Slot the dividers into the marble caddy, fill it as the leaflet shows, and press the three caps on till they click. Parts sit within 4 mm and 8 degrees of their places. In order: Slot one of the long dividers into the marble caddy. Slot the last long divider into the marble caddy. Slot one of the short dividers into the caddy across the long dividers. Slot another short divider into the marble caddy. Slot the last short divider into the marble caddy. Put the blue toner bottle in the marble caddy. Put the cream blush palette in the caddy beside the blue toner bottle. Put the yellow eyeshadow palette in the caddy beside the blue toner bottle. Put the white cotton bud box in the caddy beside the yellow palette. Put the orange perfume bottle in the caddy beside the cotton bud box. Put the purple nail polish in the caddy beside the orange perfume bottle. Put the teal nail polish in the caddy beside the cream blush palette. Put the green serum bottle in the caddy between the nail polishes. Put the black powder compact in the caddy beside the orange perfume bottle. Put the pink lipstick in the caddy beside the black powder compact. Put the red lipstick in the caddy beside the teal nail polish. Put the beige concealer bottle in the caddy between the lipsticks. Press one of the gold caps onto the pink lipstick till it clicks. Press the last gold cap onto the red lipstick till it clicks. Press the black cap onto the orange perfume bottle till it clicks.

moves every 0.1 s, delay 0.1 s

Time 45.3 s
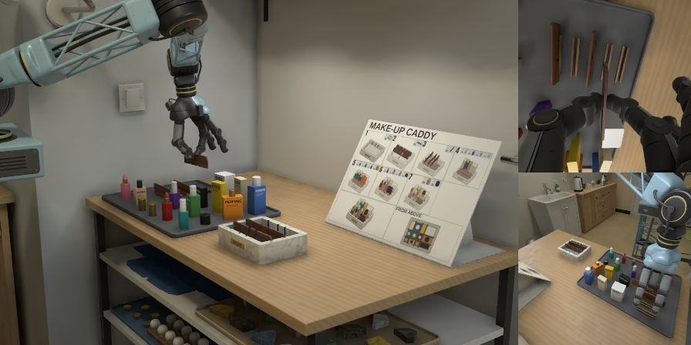C513 R454602752508599508571489569000t500488675i530595676m500509678r470595676e454495637

R523495443499482501500e495502439
R523499443500481501500e493505439
R522500443500480500500e491509440
R522501443499479500500e489511443
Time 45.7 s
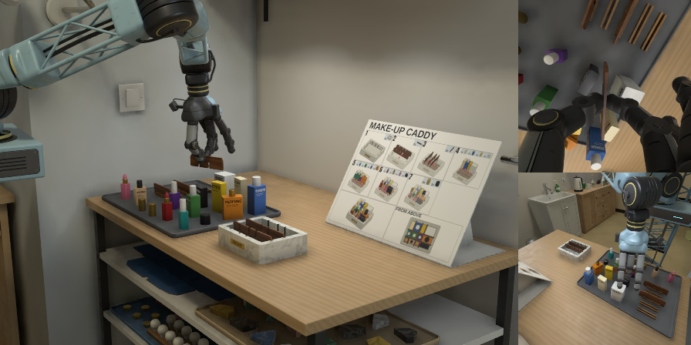C513 R463601727505599510548489587000t500488675i530595676m500509678r470595676e450498610

R522500444499479500500e486511444
R522500443500479500500e484513447
R523500443500478500500e482514450
R523501444499478500500e481514454
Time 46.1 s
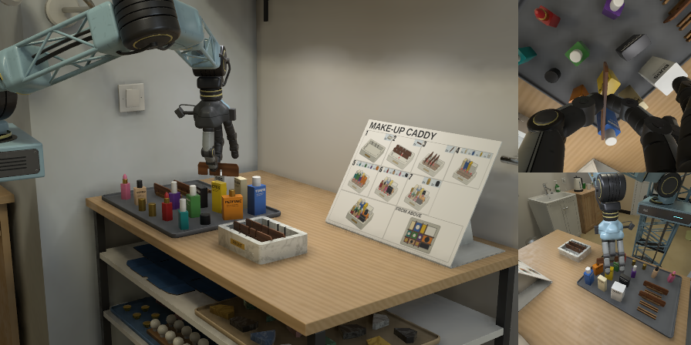C513 R473600702502599511517489598000t500488675i530595676m500509678r470595676e443503585

R522501444499478500500e480514457
R522500444499478500500e480513461
R523500444499479500500e479512463
R523500444500480500500e479513467
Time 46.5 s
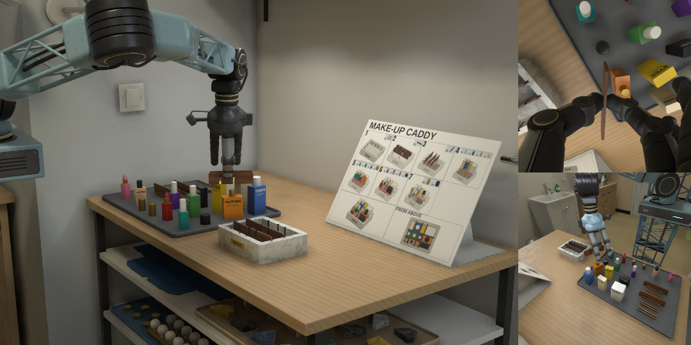C513 R482601677498599511484489598000t500488675i530595676m500509678r470595676e434510567

R522500444500481500500e479513469
R522502444499482500500e481511474
R522504445499484500500e483511478
R520508450499486499500e485512481
